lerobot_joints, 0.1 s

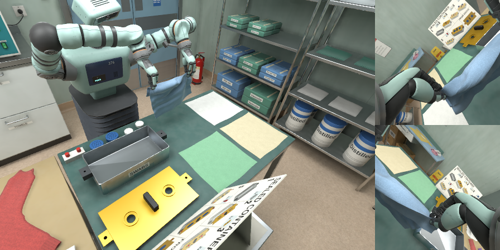R joints 138 35 -87 98 -120 98 -116, 474 70 1086, 0 1 -100, 100 -1 0, 0, tips 11 32 103, 18 41 105, 3 46 103. L joints 126 97 -85 125 116 -89 83, 475 267 1088, 1 0 -100, -100 0 -1, 0, tips 13 -32 105, 17 -42 105, 3 -40 106. Torso joints 171. Base. Camera 1123 -320 1517, -56 52 -65, 64 76 6
{"right_j1.pos": 138.4, "right_j2.pos": 35.3, "right_j3.pos": -87.3, "right_j4.pos": 98.3, "right_j5.pos": -120.3, "right_j6.pos": 97.9, "right_j7.pos": -115.7, "right_grip.pos": 0, "right_thumb_x.pos": 11.1, "right_thumb_y.pos": 32.0, "right_thumb_z.pos": 103.5, "right_index_x.pos": 18.4, "right_index_y.pos": 41.1, "right_index_z.pos": 105.2, "right_middle_x.pos": 3.2, "right_middle_y.pos": 45.5, "right_middle_z.pos": 103.3, "left_j1.pos": 125.5, "left_j2.pos": 97.3, "left_j3.pos": -85.3, "left_j4.pos": 125.0, "left_j5.pos": 115.5, "left_j6.pos": -88.9, "left_j7.pos": 83.2, "left_grip.pos": 0, "left_thumb_x.pos": 12.7, "left_thumb_y.pos": -31.5, "left_thumb_z.pos": 105.5, "left_index_x.pos": 16.9, "left_index_y.pos": -41.9, "left_index_z.pos": 105.4, "left_middle_x.pos": 3.1, "left_middle_y.pos": -40.4, "left_middle_z.pos": 105.8, "t1.pos": 170.9, "forward.pos": 0.0, "left.pos": 0.0, "turn_left.pos": 0.0}

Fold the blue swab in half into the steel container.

{"right_j1.pos": 138.4, "right_j2.pos": 35.3, "right_j3.pos": -87.3, "right_j4.pos": 98.3, "right_j5.pos": -120.3, "right_j6.pos": 97.9, "right_j7.pos": -115.7, "right_grip.pos": 0, "right_thumb_x.pos": 14.4, "right_thumb_y.pos": 44.9, "right_thumb_z.pos": 98.7, "right_index_x.pos": 16.0, "right_index_y.pos": 28.4, "right_index_z.pos": 99.1, "right_middle_x.pos": 3.3, "right_middle_y.pos": 44.6, "right_middle_z.pos": 102.8, "left_j1.pos": 125.5, "left_j2.pos": 97.2, "left_j3.pos": -85.3, "left_j4.pos": 125.0, "left_j5.pos": 115.5, "left_j6.pos": -88.9, "left_j7.pos": 83.2, "left_grip.pos": 0, "left_thumb_x.pos": 14.3, "left_thumb_y.pos": -49.4, "left_thumb_z.pos": 98.8, "left_index_x.pos": 16.1, "left_index_y.pos": -30.0, "left_index_z.pos": 100.3, "left_middle_x.pos": 3.4, "left_middle_y.pos": -35.9, "left_middle_z.pos": 103.4, "t1.pos": 170.9, "forward.pos": -0.1, "left.pos": 0.1, "turn_left.pos": 0.0}
